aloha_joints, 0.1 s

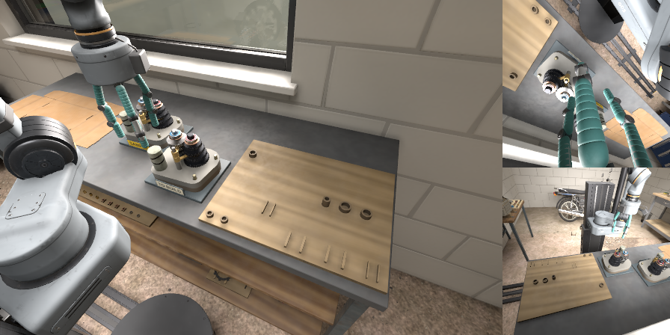R joints -41 70 -17 123 -26 89 40, 336 14 218, -1 0 -100, -100 9 1, 80. Torso joints 721. Base. Camera 26 -444 557, 63 33 -70, 43 -90 -4
[-0.712, 1.216, -0.301, 2.150, -0.458, 1.546, 0.699, 0.63, 0.721, 0.000, 0.000, 0.000]

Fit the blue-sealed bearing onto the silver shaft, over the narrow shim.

done
